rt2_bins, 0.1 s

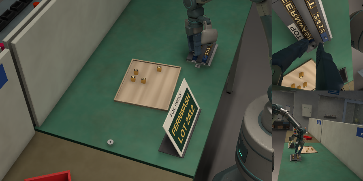R 333 -362 56, -11 22 -97, -45 86 24, 27. Base. Camera 547 1064 1225, 3 -71 -70, -100 -2 -3

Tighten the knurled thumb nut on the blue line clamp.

0 127 126 128 128 129 170 178 128 128 128
